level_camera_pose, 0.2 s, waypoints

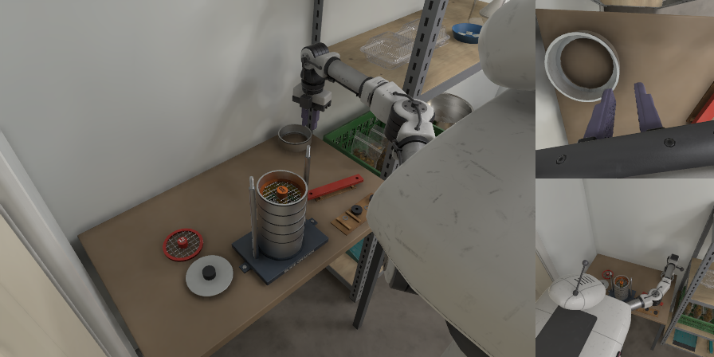R 124 695 1003, -1 100 -2, 81 -1 -58, 24. Base. Camera 809, -1 68 73, 100 2 0
R531674501499600498581499442024 B500500500

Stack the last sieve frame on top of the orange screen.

R532681506500600499584499445024
